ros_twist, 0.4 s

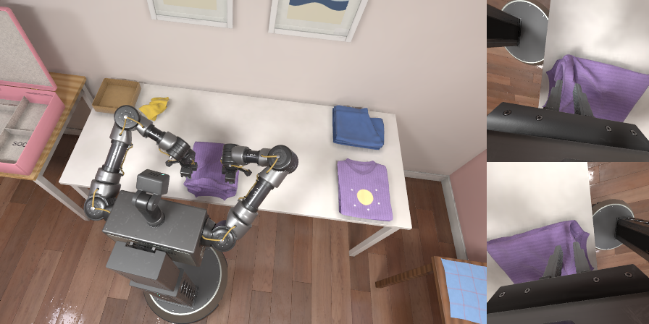R 407 -208 937, 0 0 -100, -99 -10 0, 22. L 383 3 937, 0 0 -100, 99 11 0, 22. Base. Camera -250 -362 2344, 48 7 -88, 22 -97 4

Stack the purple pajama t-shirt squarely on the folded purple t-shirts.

right_twist: {linear: {x: 0.117, y: 0.017, z: -0.005}, angular: {x: 0.00, y: 0.00, z: 0.00}}
right_gripper: {position: 0.053}
left_twist: {linear: {x: 0.119, y: 0.012, z: -0.007}, angular: {x: 0.00, y: 0.00, z: 0.02}}
left_gripper: {position: 0.052}
cmd_vel: {linear: {x: 0.000, y: 0.000}, angular: {z: 0.000}}
